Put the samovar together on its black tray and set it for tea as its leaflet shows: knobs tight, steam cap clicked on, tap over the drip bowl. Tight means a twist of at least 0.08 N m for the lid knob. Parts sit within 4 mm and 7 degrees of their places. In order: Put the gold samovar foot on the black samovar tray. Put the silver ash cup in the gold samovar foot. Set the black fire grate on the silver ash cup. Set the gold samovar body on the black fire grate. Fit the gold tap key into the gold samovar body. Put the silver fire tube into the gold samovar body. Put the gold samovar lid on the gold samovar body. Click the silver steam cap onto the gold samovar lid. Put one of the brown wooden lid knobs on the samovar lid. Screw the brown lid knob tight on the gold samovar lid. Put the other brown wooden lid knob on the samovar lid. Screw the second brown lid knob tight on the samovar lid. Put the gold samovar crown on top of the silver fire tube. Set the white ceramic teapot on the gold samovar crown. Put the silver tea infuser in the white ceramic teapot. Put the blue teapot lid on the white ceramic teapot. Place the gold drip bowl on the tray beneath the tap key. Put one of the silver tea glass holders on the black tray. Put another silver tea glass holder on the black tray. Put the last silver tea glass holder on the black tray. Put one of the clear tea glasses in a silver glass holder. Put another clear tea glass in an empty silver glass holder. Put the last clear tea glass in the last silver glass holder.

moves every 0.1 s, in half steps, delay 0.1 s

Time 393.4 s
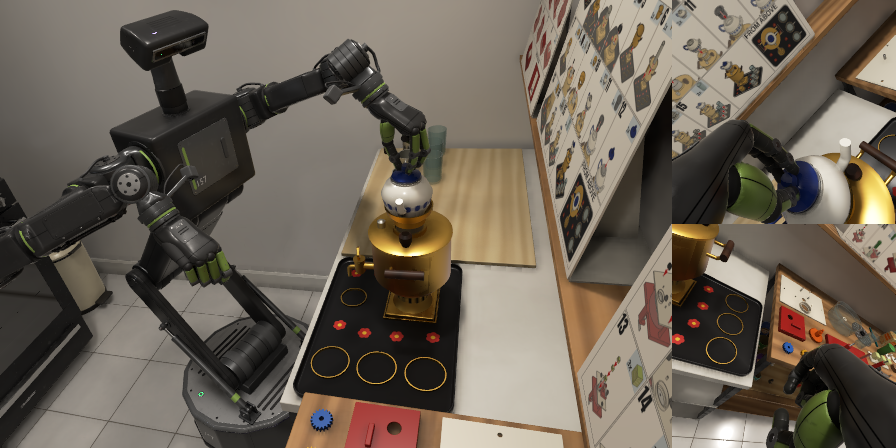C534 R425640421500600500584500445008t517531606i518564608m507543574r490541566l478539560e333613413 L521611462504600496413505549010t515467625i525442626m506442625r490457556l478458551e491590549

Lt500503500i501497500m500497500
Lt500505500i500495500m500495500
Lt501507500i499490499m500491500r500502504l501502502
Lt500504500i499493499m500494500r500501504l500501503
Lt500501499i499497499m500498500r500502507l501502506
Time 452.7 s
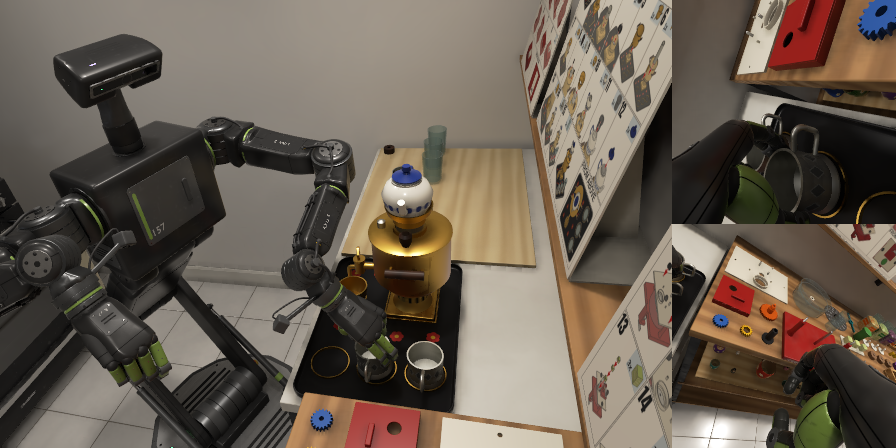C534 R412640371500600500583500444008t517531606i518564608m507543574r490541566l478539560e320613364 L497687415523594525428499570063t515492625i524413626m506414625r490457556l478458551e483623494

L505514504
L499512502t500482498
hold
hold
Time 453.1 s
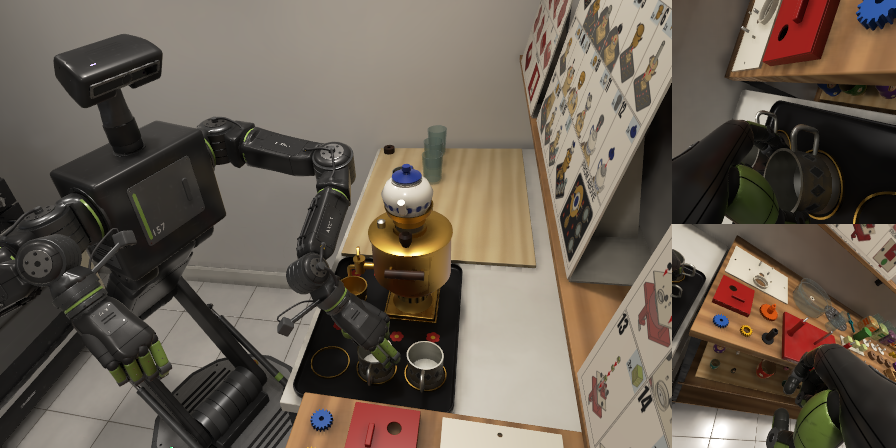C534 R412640371500600500583500444008t517531606i518564608m507543574r490541566l478539560e320613364 L497690415522594525428499570063t515492625i524413626m506414625r490457556l478458551e483625494

hold
L500498504t500489500i499505500m500506500
Lt500498500i500501500m500501500
Lt500502500i500498500m500498500
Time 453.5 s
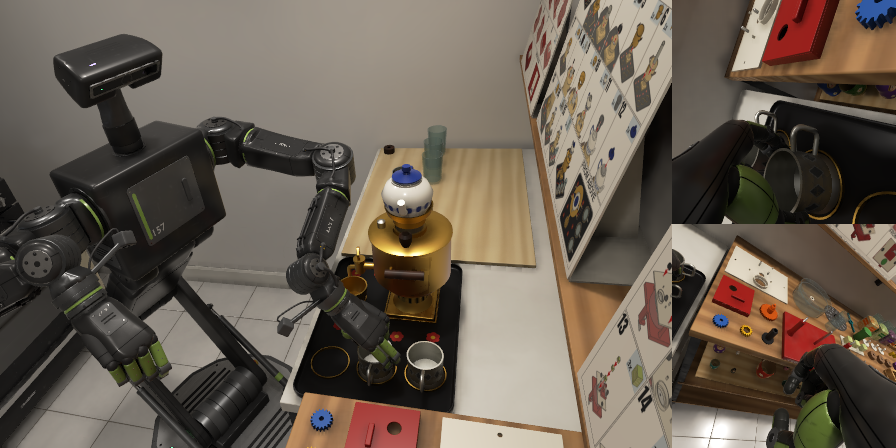C534 R412640371500600500583500444008t517531606i518564608m507543574r490541566l478539560e320613364 L497690415523594524428499570065t515493624i524413626m506413626r490457556l478458551e483625495

L499498502t500503500i500496500m500496500
Lt500507500i500494500m500494500r500501501l500501501
Li500496500r500503503l501503503
Lt500504500r500502506l500501504
Lt500501500l500501503
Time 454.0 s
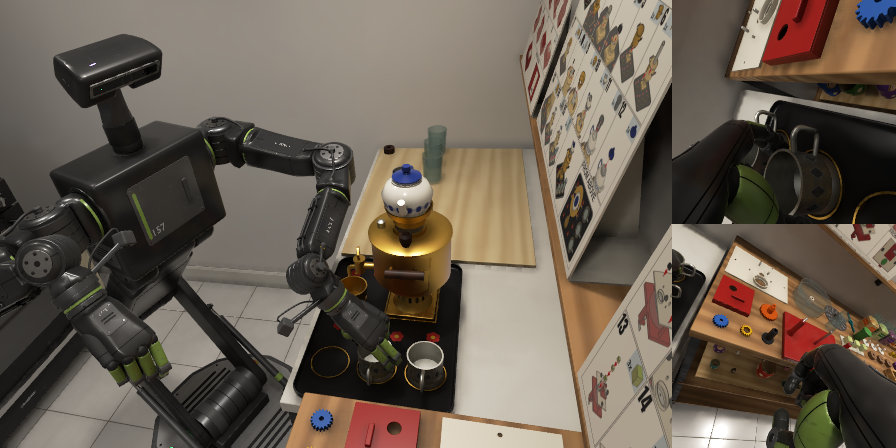C534 R412640371500600500583500444008t517531606i518564608m507543574r490541566l478539560e320613364 L497690415523594524428499570077t515499625i524407626m506407626r490460558l479461553e483625494

Lr500500503l500499504
Lt500499500r500500502
Lr500500502l500500503
Lr500500502
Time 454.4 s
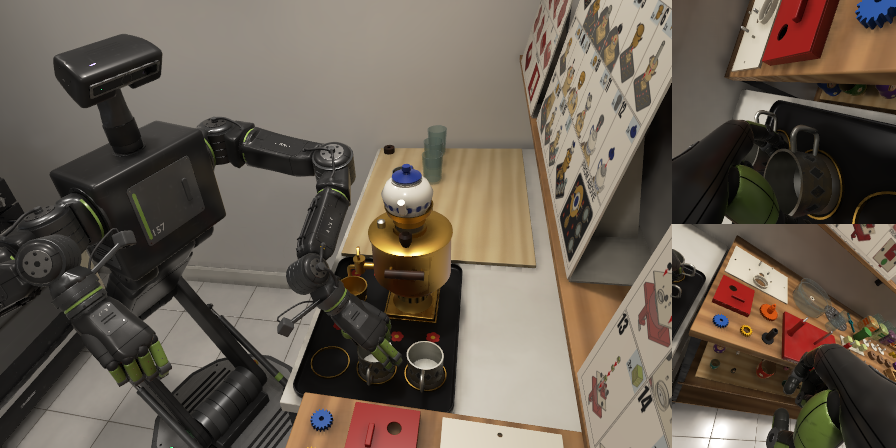C534 R412640371500600500583500444008t517531606i518564608m507543574r490541566l478539560e320613364 L497690415523594524428499570078t515500624i524407626m506407626r490460562l478460557e483625494

Lr500500502
L501490503r500500502l501500501
L501472503e503480503
L498446504r500500501e505464504
L498420504499500502500
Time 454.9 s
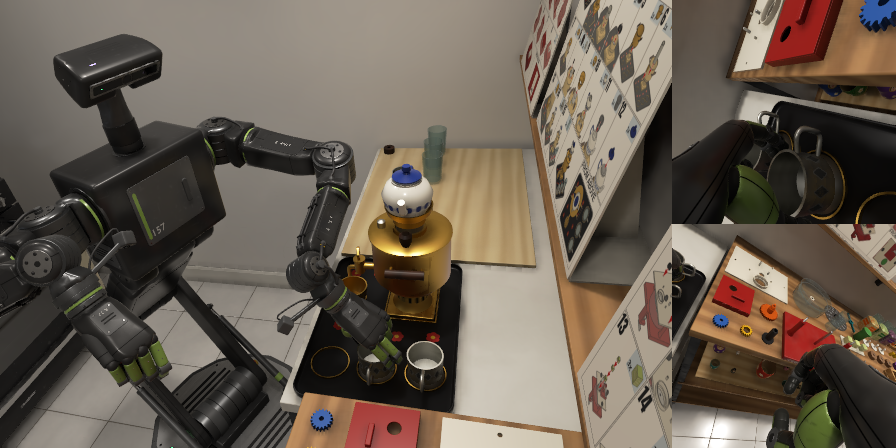C534 R412640371500600500583500444008t517531606i518564608m507543574r490541566l478539560e320613364 L497688415523594524428499570077t515499624i524407626m506407626r490460565l479460559e484623495

L498402504498502504500t500505500i500496500m500496500
L500392504497502503500
L500392504497504503500e502446510
L499390502498504504500e498442505
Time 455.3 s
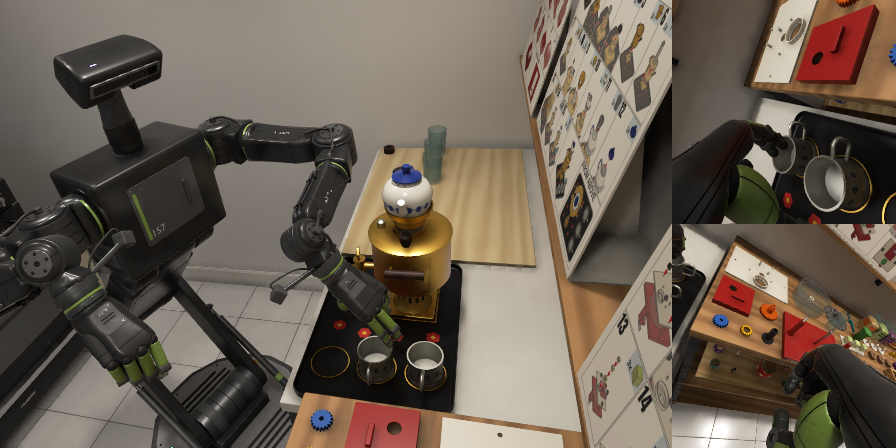C534 R412640371500600500583500444008t517531606i518564608m507543574r490541566l478539560e320613364 L497666415521595522429499571085t515504624i524404626m506403626r490460566l479460559e485611498

L501390503498502504500e495442506
L500392504497502503500
L497392512497504503500
L492398527497504503500
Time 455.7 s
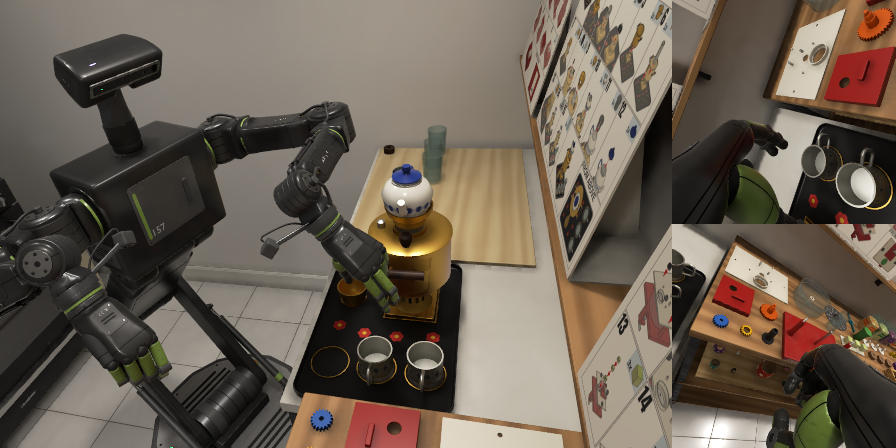C534 R412640371500600500583500444008t517531606i518564608m507543574r490541566l478539560e320613364 L497643416520596520431499572086t515504624i524403626m506403626r490460566l479460559e484599501

L486414551497504503500
L478446578497502503500
L472478597498502504500e516490586
L471502605498504504500e517502595
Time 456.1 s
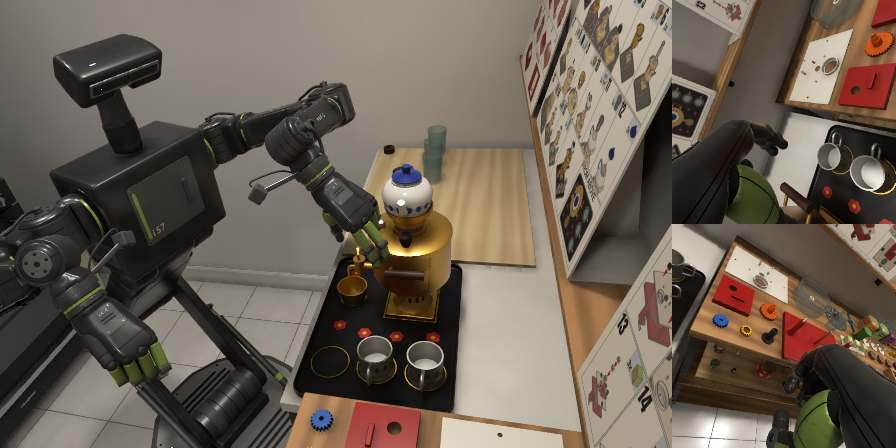C534 R412640371500600500583500444008t517531606i518564608m507543574r490541566l478539560e320613364 L493628428518597517433500574086t515504624i524403626m506403626r490460566l479460559e487594515

L470514607498504504500e512512595
L469520604498502505500e507518597
L469520604498502505500
L468520606498504505500
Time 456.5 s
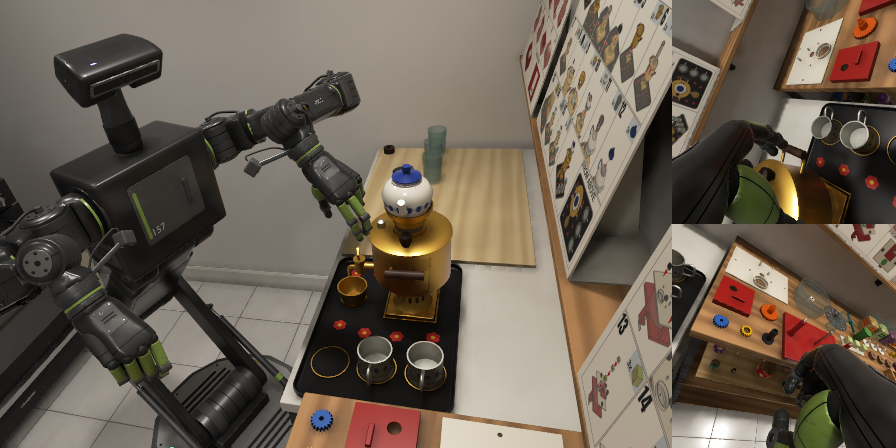C534 R412640371500600500583500444008t517531606i518564608m507543574r490541566l478539560e320613364 L487631450516598514435500576086t515504624i524403626m506403626r490460566l479460559e489598536

L472520608
L479522607500502504500
L490524607498504505500
L501526606498504505500
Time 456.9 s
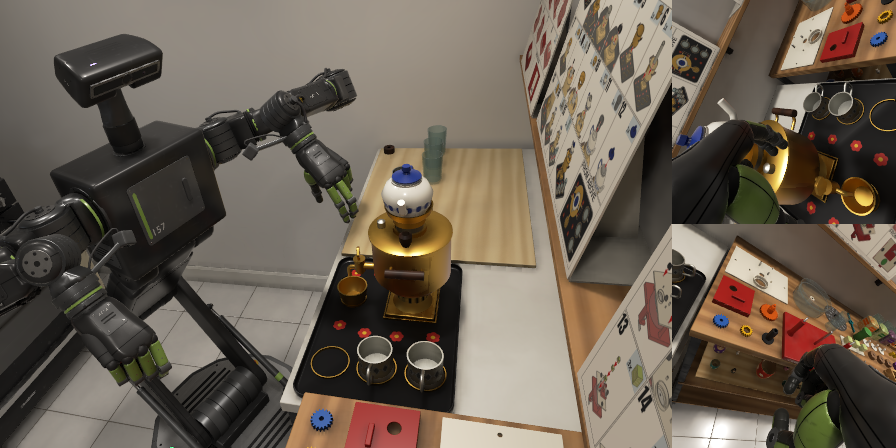C534 R412640371500600500583500444008t517531606i518564608m507543574r490541566l478539560e320613364 L482635472515598512437500578086t515504624i524403626m506403626r490460566l479460559e483604561

L513526604498502505500
L525528601498504505500
L535528599498504504500
L540528597498504504500
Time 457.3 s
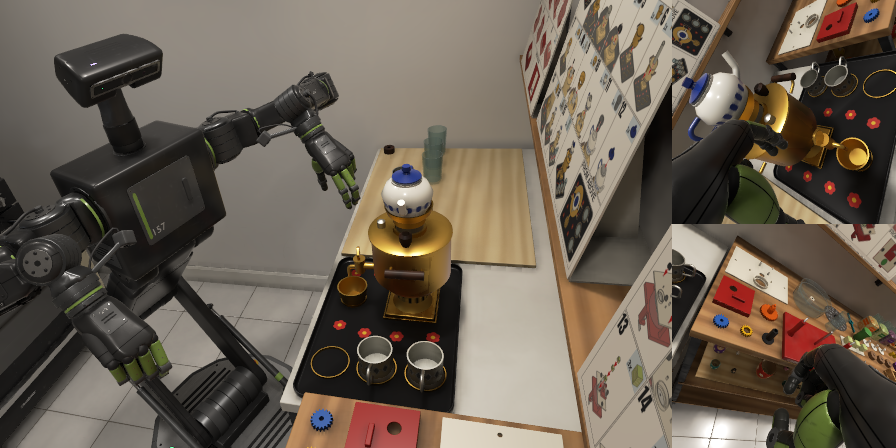C534 R412640371500600500583500444008t517531606i518564608m507543574r490541566l478539560e320613364 L485640492512599509439500579086t515504624i524403626m506403626r490460566l479460559e471611581

L543528596498502504500
L543528596498502504500
L542528593498504504500e415520543
L544528594497504503500e424522534
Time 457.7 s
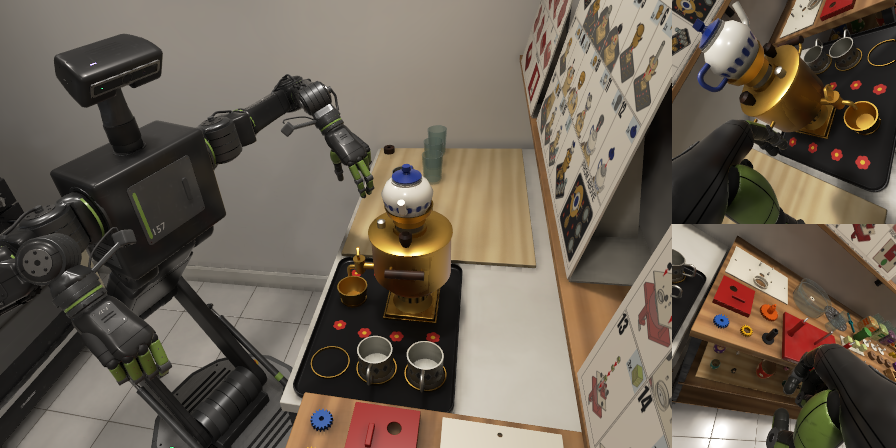C534 R412640371500600500583500444008t517531606i518564608m507543574r490541566l478539560e320613364 L495648515509599508441499580086t515504624i524403626m506403626r490460566l479460559e446617600

L544528594497504503500e436516526
L544528594498504504500e451508517
L543530596498504504500e462506512
L544526594498504504500e475508506
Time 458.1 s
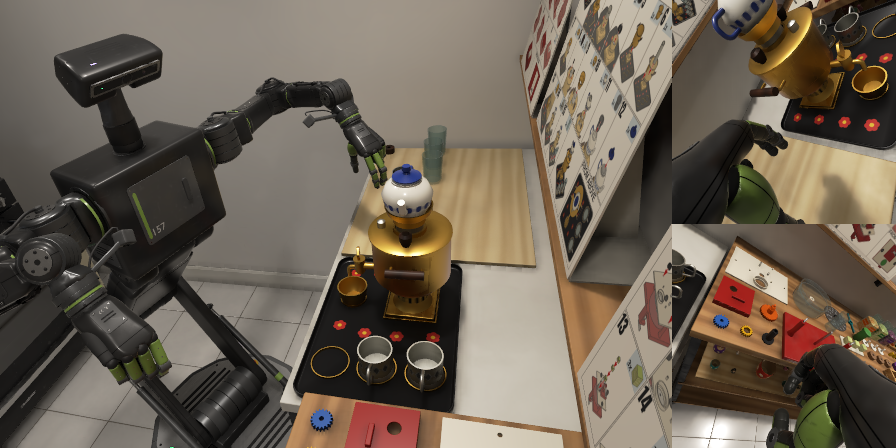C534 R412640371500600500583500444008t517531606i518564608m507543574r490541566l478539560e320613364 L504654535507600505443500582086t515504624i524403626m506403626r490460566l479460559e435620604

L544528594498502504500e482508505
L544528592499504502500e493508501
L542530593499504502500
L544526592498504504500
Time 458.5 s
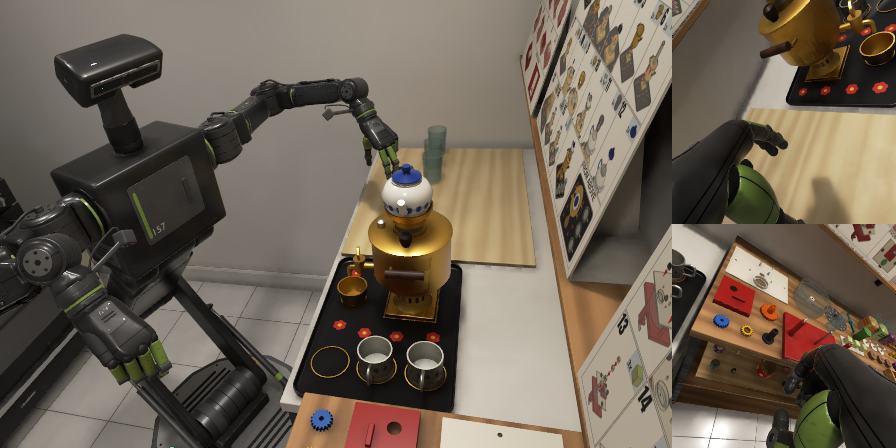C534 R412639371500600499583499444008t517531606i518564608m507543574r490541566l478539560e320612364 L514660556504600503445500584086t515504624i524403626m506403626r490460566l479460559e433622605

L544530594498504504500
L543526591499504502500
L542526593499502502500
L544530592498502504500
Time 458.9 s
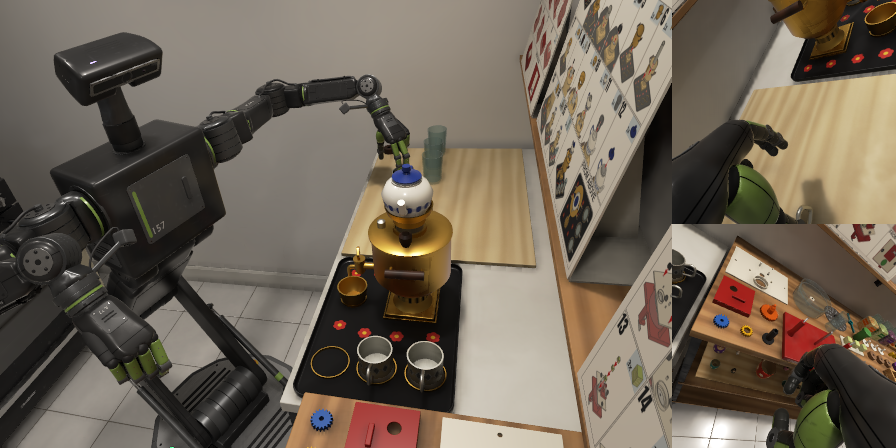C534 R412640371500600499583499444008t517531606i518564608m507543574r490541566l478539560e320612364 L522666574502600501447500585086t515504624i524403626m506403626r490460566l479460559e437621603

L540532583498502504500
L529534559499502502500
L517530536
L506516516
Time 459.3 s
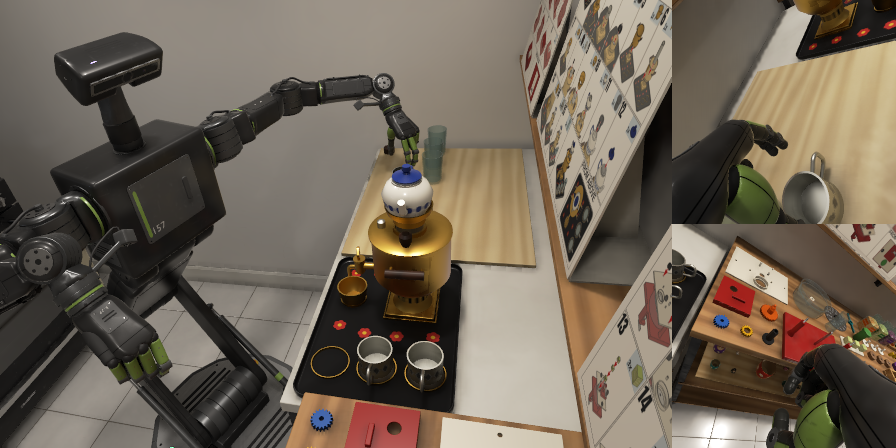C534 R412640371500600499583499444008t517531606i518564608m507543574r490541566l478539560e320612364 L530675592499600499449500586086t515504624i524403626m506403626r490460566l479460559e450619598

hold
hold
hold
hold
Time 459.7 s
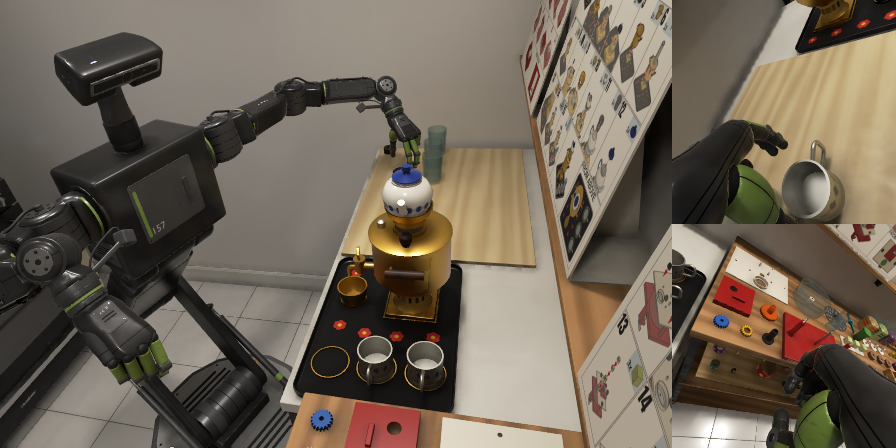C534 R412640371500600499583499444008t517531606i518564608m507543574r490541566l478539560e320612364 L531676593499600500449500586086t515504624i524403626m506403626r490460566l479460559e451619597

hold
L500498496
L498498495
hold
hold
